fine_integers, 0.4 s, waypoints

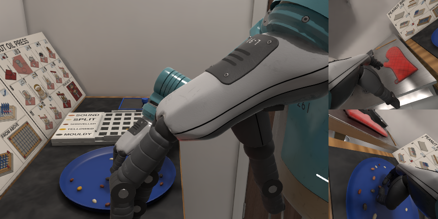R 466 -133 19, 5 2 -100, 94 35 5, 4, tips 18 34 106, 18 61 108, 7 44 74. L 446 244 237, 0 0 -100, -100 0 0, 96, tips 15 12 123, 21 -106 124, 4 -106 125. Base. Camera 517 422 391, -20 -92 -35, -98 21 0
46636,-13262,1948,17746,25593,676,408,1794,3355,10604,1784,6133,10834,664,4394,7424,44602,24370,23673,22221,-22205,17,9600,1522,1199,12310,2118,-10567,12424,410,-10621,12529,0,0,0

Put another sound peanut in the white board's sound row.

46591,-13102,1189,17745,25590,691,372,1800,3324,10612,1769,6119,10823,661,4403,7443,44604,24373,23676,22220,-22205,19,9600,1522,1199,12310,2118,-10567,12423,410,-10621,12529,-17,-15,1
